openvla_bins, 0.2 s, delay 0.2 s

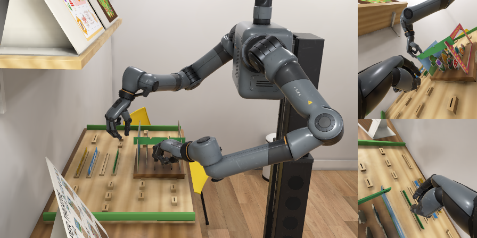R -217 58 1560, 15 90 40, -84 33 -43, 15, tips 17 28 124, 25 59 125, 6 59 125, -12 33 67. L -50 149 1397, -42 68 59, 62 70 -36, 5, tips 19 -52 119, 26 -73 125, 6 -73 125, -12 -33 68. Base. Camera 704, 3 -95 -31

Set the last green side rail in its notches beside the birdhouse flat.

121 144 141 127 153 135 40 128 128 128 128 128 128 128 128 128 128 128 128 128 128 128 128 128 128 12 128 128 128 128 128 128 128 128 128 128 128 128 128 128 128
